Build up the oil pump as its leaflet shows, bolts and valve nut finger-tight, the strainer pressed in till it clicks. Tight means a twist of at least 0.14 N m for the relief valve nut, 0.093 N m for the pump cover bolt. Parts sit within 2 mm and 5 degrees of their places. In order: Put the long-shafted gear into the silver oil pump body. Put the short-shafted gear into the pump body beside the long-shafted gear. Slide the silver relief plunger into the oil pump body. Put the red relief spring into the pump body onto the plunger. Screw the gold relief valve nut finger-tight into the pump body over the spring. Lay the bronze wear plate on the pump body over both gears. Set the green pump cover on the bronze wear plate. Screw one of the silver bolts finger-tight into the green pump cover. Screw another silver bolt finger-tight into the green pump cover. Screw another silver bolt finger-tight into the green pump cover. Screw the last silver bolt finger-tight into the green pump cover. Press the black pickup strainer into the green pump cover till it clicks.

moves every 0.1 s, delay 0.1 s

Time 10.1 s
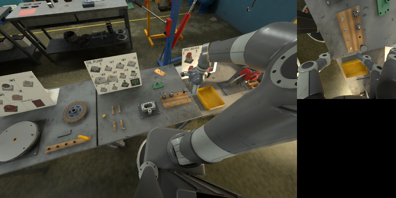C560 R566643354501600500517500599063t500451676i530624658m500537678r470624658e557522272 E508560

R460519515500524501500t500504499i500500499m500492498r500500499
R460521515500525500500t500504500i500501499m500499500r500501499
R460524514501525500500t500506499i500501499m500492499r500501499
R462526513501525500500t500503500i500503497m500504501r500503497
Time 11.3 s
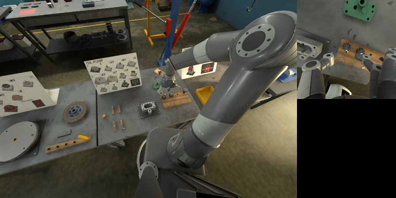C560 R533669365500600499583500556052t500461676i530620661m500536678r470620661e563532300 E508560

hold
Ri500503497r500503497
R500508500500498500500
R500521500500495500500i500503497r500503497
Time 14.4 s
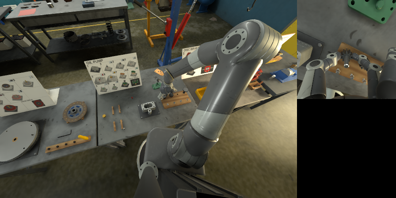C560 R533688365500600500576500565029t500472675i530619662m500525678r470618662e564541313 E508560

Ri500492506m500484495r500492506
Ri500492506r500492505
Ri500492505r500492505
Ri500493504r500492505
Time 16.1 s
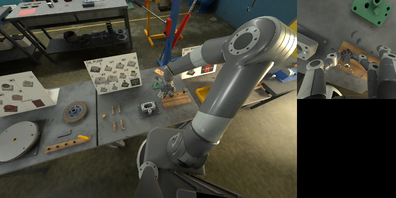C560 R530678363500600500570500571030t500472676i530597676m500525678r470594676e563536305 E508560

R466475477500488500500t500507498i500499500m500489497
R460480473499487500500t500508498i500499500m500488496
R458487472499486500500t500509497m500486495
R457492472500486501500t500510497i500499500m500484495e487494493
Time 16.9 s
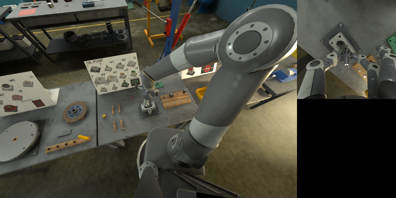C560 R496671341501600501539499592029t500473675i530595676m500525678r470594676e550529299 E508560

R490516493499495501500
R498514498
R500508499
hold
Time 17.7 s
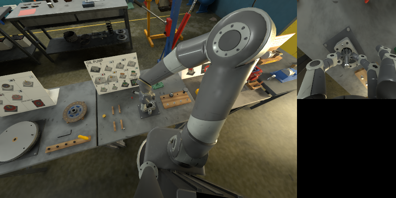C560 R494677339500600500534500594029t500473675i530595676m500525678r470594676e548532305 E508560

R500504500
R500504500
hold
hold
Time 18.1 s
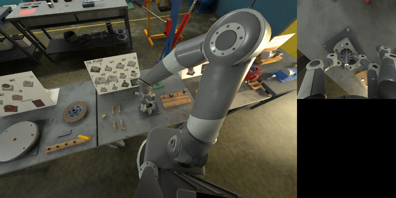C560 R494679339500600500534500594029t500472675i530595676m500525678r470594676e547533306 E508560

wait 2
R500501500t500508498m500487496
Rt500503499m500496499
Rt500499500m500501500
Rt500498500m500502500
Rt500497500m500503500
Rt500495500m500504500
Rt500493500i500514493m500507500r500513493
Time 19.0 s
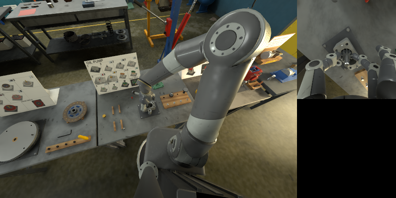C560 R494679339500600500534500594033t500471675i530595676m500527677r470594676e547533306 E508560

Rt500493501i500517491m500508501r500522488
Rt500493501i500521488m500507501r500520489
Ri500518488m500506501r500514491
Rt500496501i500513490r500511492
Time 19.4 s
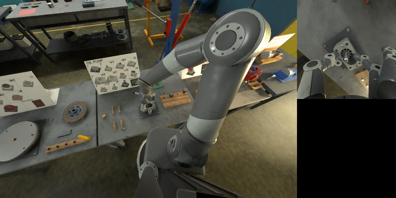C560 R493678339500600500534500594045t500464676i530614666m500532678r470614665e547533306 E508560

Ri500508493m500503500r500510492
Rt500504499i500503497m500495499r500505496
Rt500509498i500499501m500487497r500497503
Rt500513497i500495504m500481495r500493506
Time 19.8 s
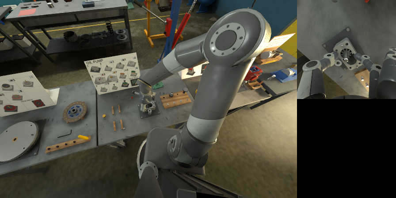C560 R493679339500600500534500594046t500464676i530621660m500532677r470623658e547533306 E508560

R501499500i500495504m500485496
R502489501t500503499i500497502m500496499r500498502
R505479502t500493501i500504496m500511503r500504497
R516475508t500488503i500508493m500519505r500507494
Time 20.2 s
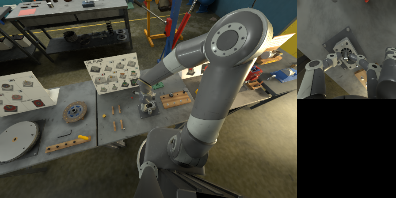C560 R494675339500600500534500594020t500474673i530616664m500517674r470618663e549531302 E508560

R528476516t500489502i500508493m500517504
R538483521r500504496e520495484
R542492523e521500492
R543498524r500502498e520503498
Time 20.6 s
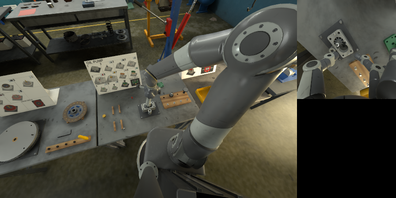C560 R507666346500600500534500594049t500463676i530624657m500535678r470623659e556528294 E508560

R543502523r500504496e520505502
R544504523t500499500e520506505
R544506523e520508507
R543509524
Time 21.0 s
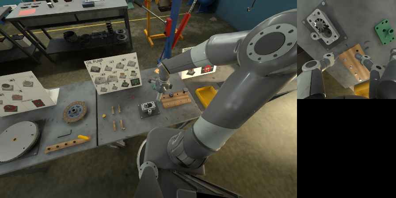C560 R527667357500600499534501594051t500462676i530624657m500536678r470622660e566531296 E508560

R541511522
R537512520
R532513517
R523513513
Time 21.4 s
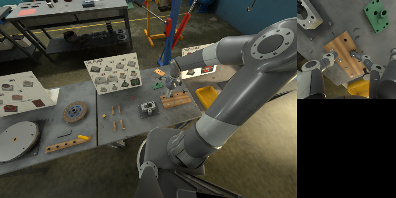C560 R544672366500600499534501594051t500462676i530624657m500536678r470622660e574537301 E508560

R515512508
R507507504
hold
hold
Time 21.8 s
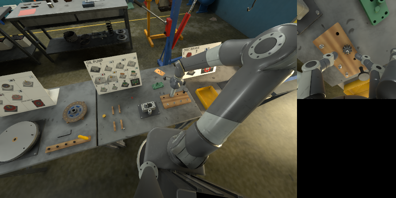C560 R550677370500600499534501594051t500462676i530624657m500536678r470622660e576539303 E508560

hold
R500508501500497500500
R500516502500493500500
R500517502500493500500
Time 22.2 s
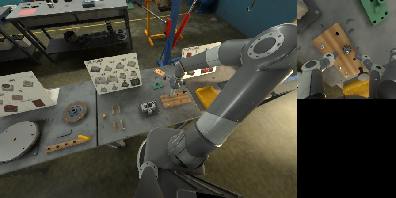C560 R550679370500600500531500595051t500462676i530624657m500536678r470622660e577541306 E508560

R500512501501494500500e507508507
R500510499e506506505
R500509499500499500500e502505506
R500509500
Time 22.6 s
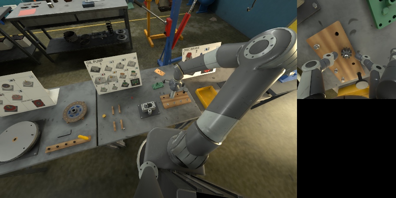C560 R550685370500600500524500597051t500461676i530624657m500536678r470622660e579544309 E508560

R500508500
R500505500
hold
hold
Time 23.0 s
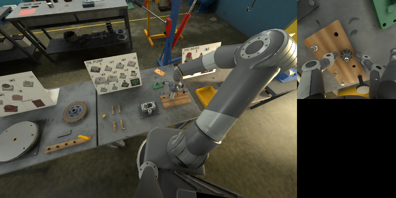C560 R550688370500600500524500597051t500461676i530624657m500536678r470622660e579546311 E508560

hold
Rt500504500m500495500r500503497
hold
Rt500504500m500495500
Rt500504500m500495500
Rt500504500m500495500
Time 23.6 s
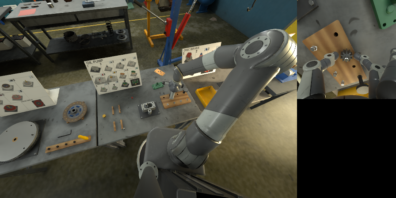C560 R550688370500600500524500597043t500465676i530624657m500531678r470621660e579545311 E508560

Rt500504500m500495500
Rt500504500m500495500
Rt500504500m500495500
Rt500504501m500499500
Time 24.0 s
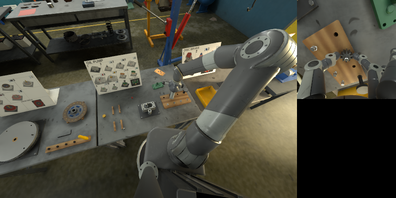C560 R550688370500600500524500597034t500469675i530624657m500526678r470621660e579545311 E508560

Rt500501501
Rt500503499i500499502m500493498r500503497
Rt500507497i500494505m500485495r500499501
Rt500511496i500493506m500480493r500495504
Ri500492506r500492506
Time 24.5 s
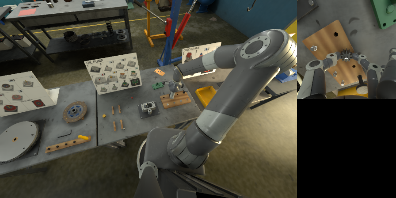C560 R550688370500600500524500597030t500471675i530620661m500524678r470619662e579546311 E508560

Rt500511497i500492506r500492506
Ri500492506r500492506
Ri500492505r500492505
Ri500492505r500494504
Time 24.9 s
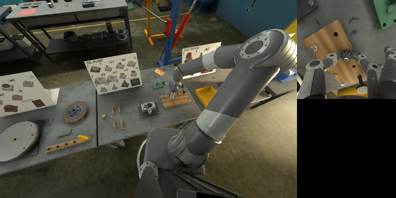C560 R550688370500600500524500597029t500472675i530611667m500524678r470609669e579546311 E508560

Ri500492505r500498501
R500497500i500492505r500496502
R500491500i500492505r500497502
R498486499i500491504r500496502
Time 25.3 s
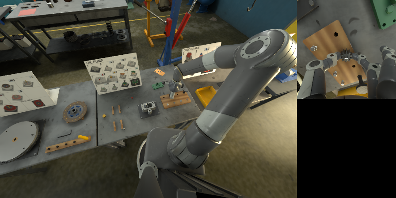C560 R550686370500600500524500597029t500472675i530602673m500524678r470604672e579545310 E508560

R496484497500499500500r500496502
R488482493500497500500i500495502r500498501
R478479487500496500500r500498501
R470479482500496500500m500482494r500497501
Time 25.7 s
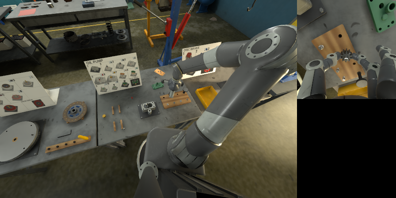C560 R544678367500600500520500598029t500472675i530595676m500524678r470601674e575539304 E508560

R464481478500495500500
R460484476499495500500
R458486475499495500500r500497501e484490490
R457489475499495501500e485492492
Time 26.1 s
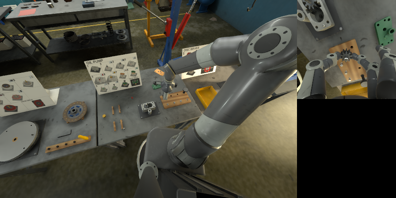C560 R527671356501600500513500599029t500472675i530594676m500524678r470597675e567532298 E508560

R458492475499495501500e483493494
R458496475500495501500e482495498
R460500476500495500500e484497503
R466506480499495500500e486501509
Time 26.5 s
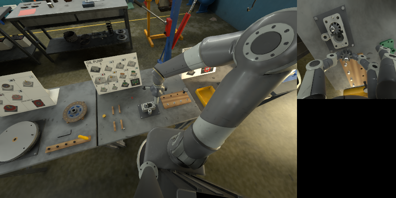C560 R509669345501600500505499600029t500472675i530594676m500524678r470596676e558530297 E508560

R476512486499496501500e490505513
R487515492e495507514
R495514497500499501500
R499510499
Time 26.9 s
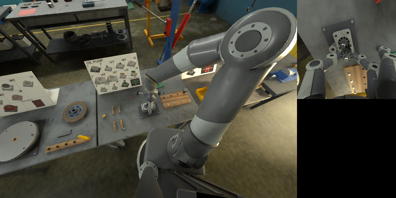C560 R502675341500600500501500600029t500472675i530594676m500524678r470596676e555532303 E508560

R500504500
hold
hold
hold
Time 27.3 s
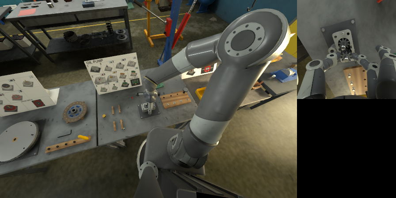C560 R502676341500600500501500600029t500472675i530594676m500524678r470596676e555533304 E508560

R500501500
R500502500
R500503500
R500503501
R500502500
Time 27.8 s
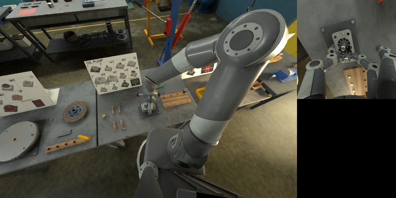C560 R501678341500600500501500600029t500472675i530594676m500524678r470596676e555533305 E508560

R500502500
hold
hold
Rt500508497m500487496r500499500
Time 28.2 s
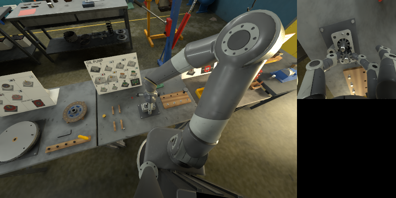C560 R501678341500600500501500600029t500472675i530594676m500524678r470595676e554534306 E508560

R500500500t500503499m500496499
Rt500499500m500501500r500501500
Rt500498500m500502500r500501500
Rt500497500m500503500
Rt500496500m500504500
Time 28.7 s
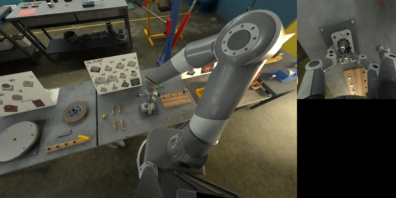C560 R501678341500600500501500600033t500469676i530594676m500525678r470596676e554534306 E508560

Rt500496500i500514493m500507500r500514492
Ri500520489m500508500r500519489
Ri500522486m500507500r500523485
Ri500516489m500505500r500517488
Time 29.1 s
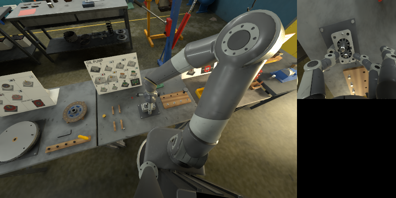C560 R501678341500600500501500600044t500466676i530612667m500533678r470613666e554534306 E508560

Ri500512491m500501500r500511492
Ri500508494m500499500r500506495
Rm500498500
Rr500501499
Rr500501499
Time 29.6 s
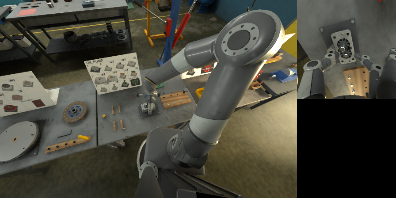C560 R501678341500600500501500600044t500466676i530624657m500533678r470624658e554534306 E508560

R500498499t500503500i500500499m500497500
R500489499t500504500m500489500
R498478498
R491470492t500504500m500495500
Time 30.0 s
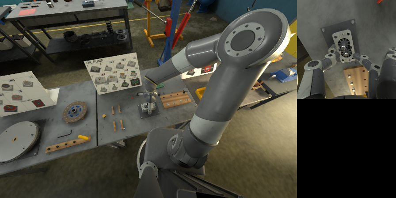C560 R501673341500600500501500600034t500469676i530620661m500526678r470624657e555531301 E508560

R482467484t500504500m500497500
R473476476t500504500e489489477
R467487470t500504500e486494488
R464497468t500501500m500497499e483498498
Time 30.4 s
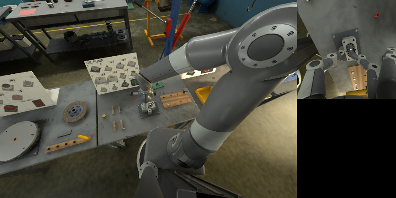C560 R490663331500600500501500600027t500473675i530619662m500523678r470624657e549526290 E508560

R463504467t500504499i500503497m500491498r500496504e482501506
R464509467t500501500i500505495m500498500r500501500e480504513
R465512469t500505499i500503497m500493498r500497503e478506516
R465515470t500501501i500506494m500505502r500501498e475509518
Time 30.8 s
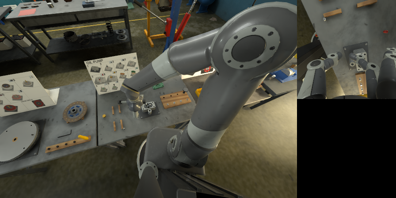C560 R474666317500600500501500600020t500475675i530618663m500518677r470623658e540527295 E508560

R467517470t500500501m500504501e473511519
R468519471i500507494r500503497
R469520473
R472521475i500503497m500501500
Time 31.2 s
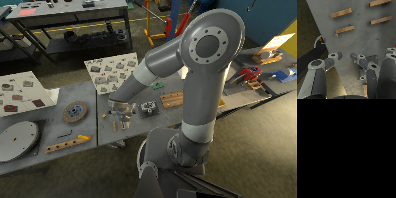C560 R459675304501600500501500600023t500475676i530622660m500522678r470621660e526533303 E508560

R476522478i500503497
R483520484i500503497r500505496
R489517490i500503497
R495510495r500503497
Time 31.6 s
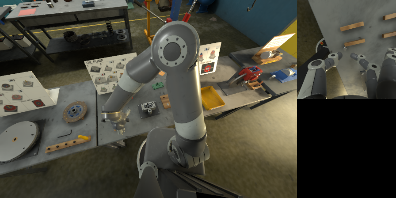C560 R451684296500600500501500600024t500475676i530621660m500522678r470624657e513538307 E508560

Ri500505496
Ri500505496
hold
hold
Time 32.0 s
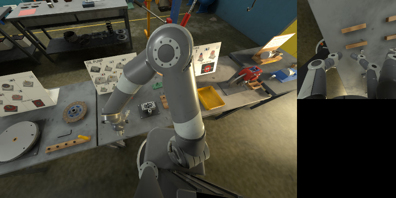C560 R451685296500600500501500600024t500475676i530624658m500522678r470625656e512539307 E508560

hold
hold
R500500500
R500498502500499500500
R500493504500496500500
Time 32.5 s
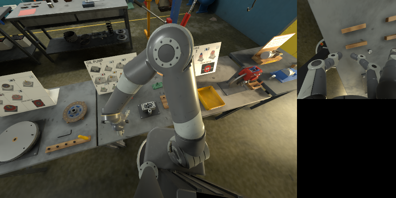C560 R451685296500600500501500600024t500475676i530625657m500522678r470625656e513538307 E508560

R500491508500491500500
R499495514500488500500
R499499517500486500500
R499501517500485500500e506508514
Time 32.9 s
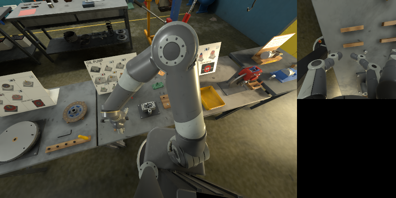C560 R450682301500600500486500599024t500475676i530625657m500522678r470625656e516539309 E508560

R500502516500485500500
R500503517500485500500
R499504517500485500500
R499506515500485500500
